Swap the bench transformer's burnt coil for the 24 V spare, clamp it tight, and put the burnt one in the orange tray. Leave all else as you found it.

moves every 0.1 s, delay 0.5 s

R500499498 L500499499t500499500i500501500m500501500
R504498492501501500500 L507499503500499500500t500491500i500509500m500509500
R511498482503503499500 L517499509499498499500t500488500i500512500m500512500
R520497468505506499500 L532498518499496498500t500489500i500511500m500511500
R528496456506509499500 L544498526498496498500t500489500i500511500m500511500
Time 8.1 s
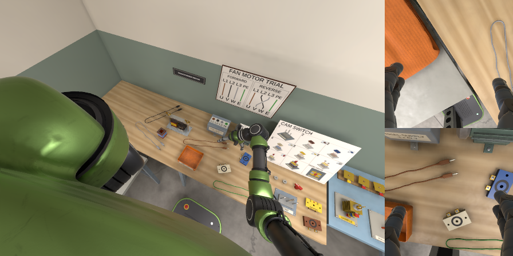C558 R559703349494599511596509474126t500425646i512574647m488574647e561645253 L369692368491599510590504543126t500575645i512426647m488426647e423642298

R533495448506511499500 L552498532499495498500t500489500i500511500m500511500
R535494444506512498500 L556499534499496498500t500489500i500511500m500511500
R535495444505513498500 L557499535499496498500t500489500i500511500m500511500
R535495444503514498500 L557499536499496498500t500489500i500511500m500511500
R535495444502515499500 L556499536499496498500t500489500i500511500m500511500
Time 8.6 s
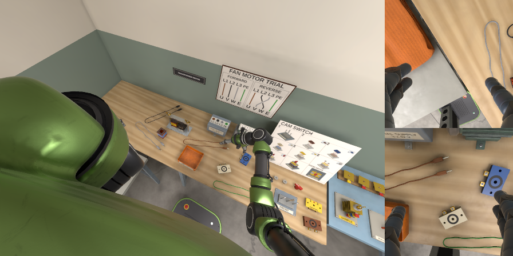C558 R565702340496599516594509468126t500425646i512574647m488574647e561649242 L377692374492599508589503546105t500562646i512440647m488440647e427643299

R535494444501516499500 L556499536499496498500t500489500i500512500m500512500
R535495444501517499500 L557499535499496498500t500489500i500512500m500512500
R535495444501518499500 L557498535499496498500t500489500i500511500m500511500
R535495444500519499500 L557498535499496498500t500492499i500506499m500506499
R535495444500520499500 L557498535499496498500t500497500i500503500m500503500
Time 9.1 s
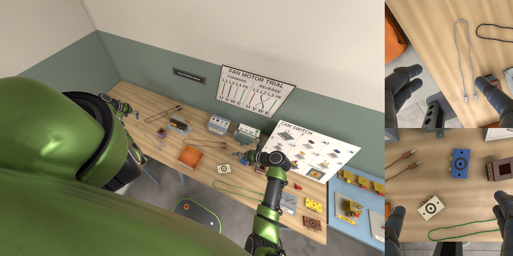C558 R579700317502597523587510451126t500425646i512574647m488574647e555653219 L401692390494600505586502551071t500545646i512456647m488456647e435644305

R535495445499521499500 L555499534499496498500t500493498i500506499m500506499
R535495446499522499500 L553499533499495498500t500486496i500511498m500511498
R535495447499523499500 L546499528499496498500t500496499i500503499m500503499
R534495447500523499500 L536498522499496498500t500504502i500497501m500497501
R534495447500523499500 L522498513499497498500t500508502
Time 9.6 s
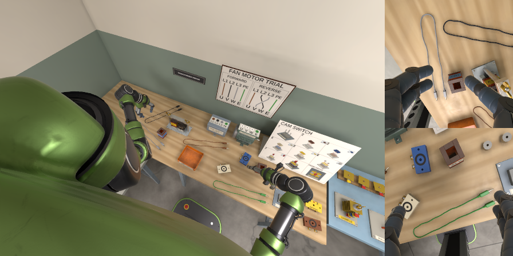C558 R595698294508597523570511430126t500425646i512574647m488574647e544653205 L426692406497600502583501556045t500531645i512469646m488469646e441641313

R533495447500523499500 L511498506
R533495449499522499500 Lt500502500i500499500m500499500
R532496451499521499500
R528496458499518498500 L500499498
R522498466500515499500
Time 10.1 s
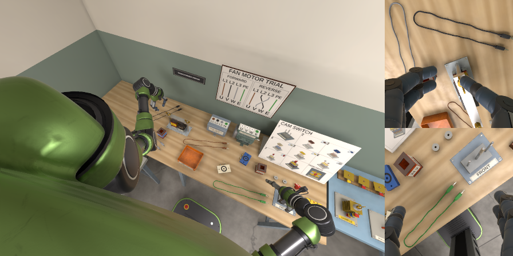C558 R609695271516597519544511411126t500425646i512574647m488574647e532651204 L444692418499600500579501561039t500528645i512472646m488472646e447637322

R514499478500509499500
hold
R503499496
hold
hold
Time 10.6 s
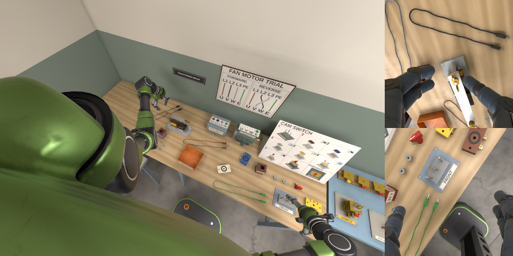C558 R622694251522597514516510402126t500425646i512574647m488574647e528650210 L445692418500600500579500562042t500530645i512471647m488471647e447637322

hold
hold
hold
R501500497 L500498497
hold
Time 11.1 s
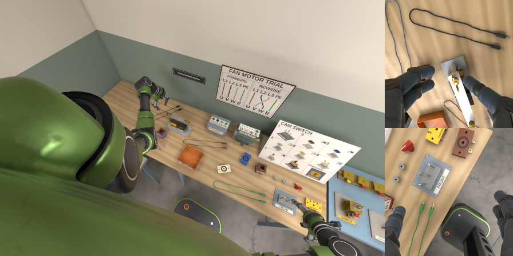C558 R624693249523597513512510401126t500425646i512574647m488574647e528650211 L445692418500600500579500562042t500530645i512471647m488471647e447637322

R501500497500501500500
hold
R500500499
hold
B500499500
B499492500
B497483500
B496480500
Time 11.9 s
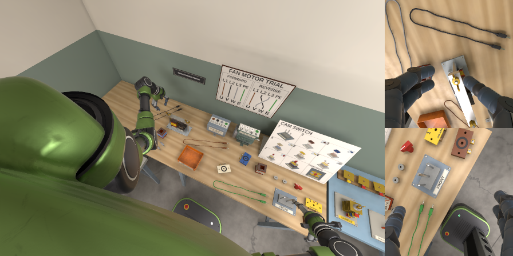C558 R624693248523597512512510401126t500425646i512574647m488574647e528650211 L445692418500600500579500562042t500530645i512471647m488471647e447637322

B497487500
hold
hold
hold
hold
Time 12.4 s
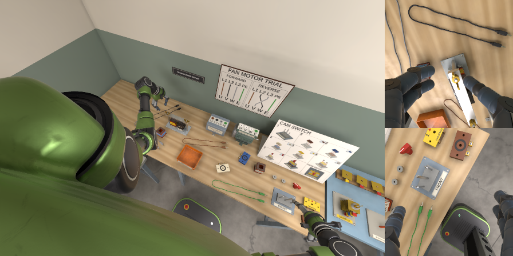C558 R625693248523597512511510401126t500425646i512574647m488574647e530650210 L446692417500600499579500562042t500530645i512471647m488471647e448637320

hold
hold
hold
L503497497
hold
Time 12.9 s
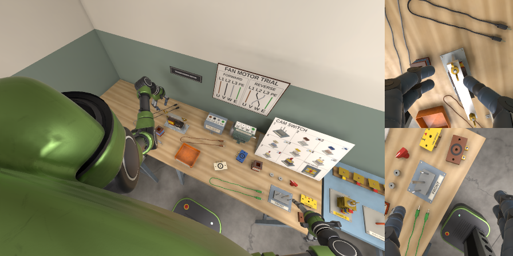C558 R624693248523597512512510401126t500425646i512574647m488574647e529650210 L445692418500600499578500562042t500530645i512471647m488471647e448637321

hold
hold
hold
L499507499
L499516499
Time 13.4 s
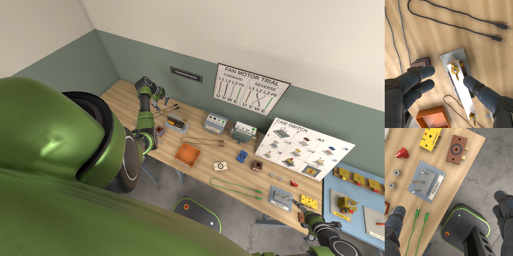C558 R623694249523597512511510401126t500425646i512574647m488574647e528650212 L445691418500600500579500562042t500530645i512471647m488471647e446637323

L498525500
L497528501
L498526501
L498521499
L495512497
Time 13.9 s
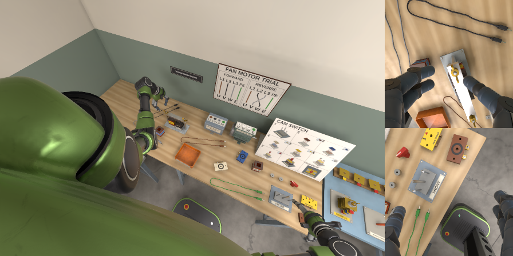C558 R624693248523597512511510401126t500425646i512574647m488574647e528650211 L445694418500600499579500562042t500530645i512471647m488471647e447637322

L490504494
L488500491
L489498488
L492499487
L495499485
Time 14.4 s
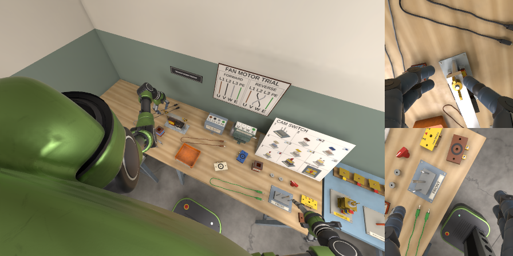C558 R624693248523597512512510401126t500425646i512574647m488574647e528650211 L444704418500600499579500562042t500530645i512471647m488471647e446635324

L498499483t500496500
L502499482
L508499483500501500500t500495499
L513499484t500495499
L519499489500503500500
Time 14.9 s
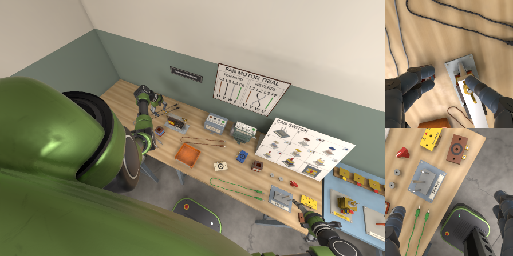C558 R624693248523597512511510401126t500425646i512574647m488574647e528650211 L439705415500600500578500562045t500533646i512471647m488471647e445638320

L522500496500503500500
L522500505500503500500
L518500512500503500500t500503501
L511499517500503500500t500505501
L505499520500503500500t500507502
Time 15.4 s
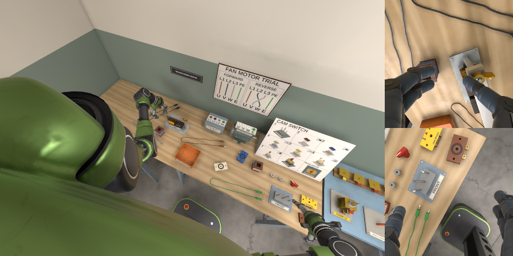C558 R624693248523597512511510401126t500425646i512574647m488574647e529650211 L442705409500600500579500561039t500527645i512471647m488471647e447642314

L496499521500503500500t500509502
L488499518500503500500t500509502
L482499512500503500500t500506501
L479498504
L479498495501503500500
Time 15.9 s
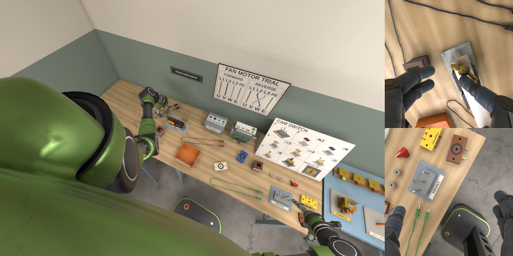C558 R624694249523597512511510401126t500425646i512574647m488574647e528650212 L448705414500600500582500558036t500525644i512471647m488471647e448639319

L481498488t500498499
L489498482500503500500t500496499
L496499479500502500500t500494499
L504499479500503500500t500493499
L511499480500503500500t500492499
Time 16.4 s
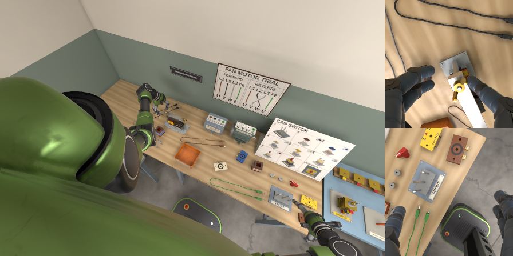C558 R624693248523597512511510401126t500425646i512574647m488574647e528650211 L442705418500600500584500554047t500536647i512471647m488471647e445634324

L518499486500504500500t500494499
L522499492
L523499501499503500500
L520500509499503500500
L515500516499503500500t500504501
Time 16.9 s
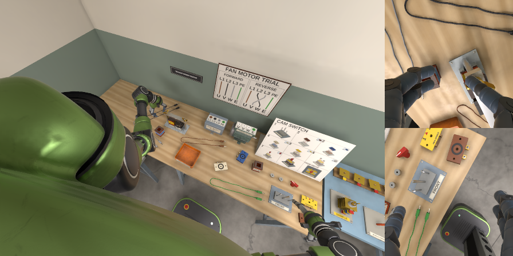C558 R624693248523597512511510401126t500425646i512574647m488574647e528650211 L440705411500600501586499551043t500531646i512471647m488471647e445639317

L508500520500503500500t500506501
L499499521500503500500t500508502
L491499520501503500500t500509502
L484499515501503500500t500508501
L480499508
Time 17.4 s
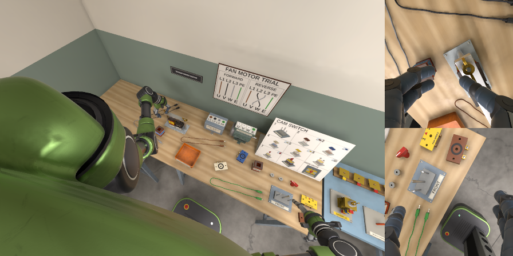C558 R624693249523597512511510401126t500425646i512574647m488574647e528650212 L447705412500600500588500548035t500523644i512471647m488471647e447639320

L479498498500502500500t500501500
L481498491500502500500t500498500
L487498484500503500500t500496500
L493499480500503500500t500495500
L501499479500503500500t500493499
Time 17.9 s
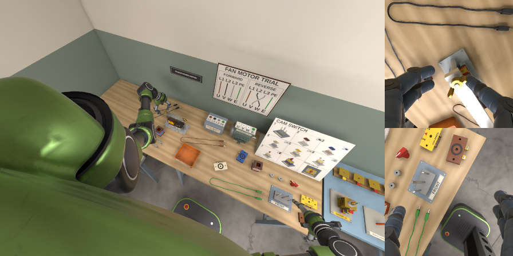C558 R624694248523597512512510401126t500425646i512574647m488574647e528650211 L443705419500600500590500544046t500535646i512471647m488471647e444632328

L509499479500503500500t500492499
L516499483500503500500
L521499489499503500500
L523500498499503500500t500499500
L522500506499503500500
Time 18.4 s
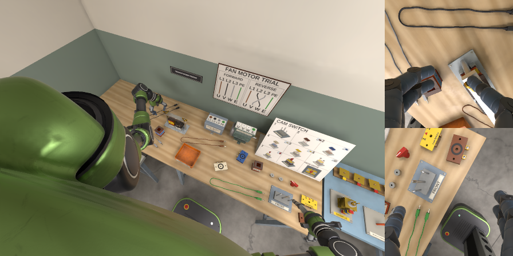C558 R624693248523597512511510401126t500425646i512574647m488574647e528650211 L438704414500600500591500540045t500534646i512471647m488471647e443635323

L517500513500503500500t500504501
L512500517500503500500t500506501
L507499515t500508502
Lt500509502
Lt500508501
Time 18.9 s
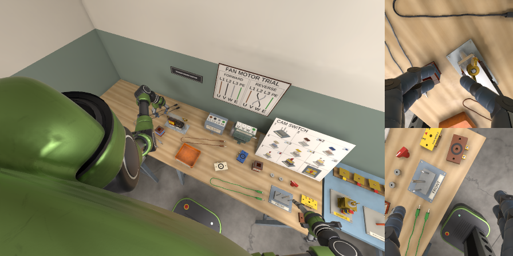C558 R624693249523597512511510401126t500425646i512574647m488574647e529650211 L445704412500600500593500537035t500524644i512471647m488471647e446637321

hold
hold
L496498505501501500500t500501500
L492498511500502500500
L486498513500503500500t500499500
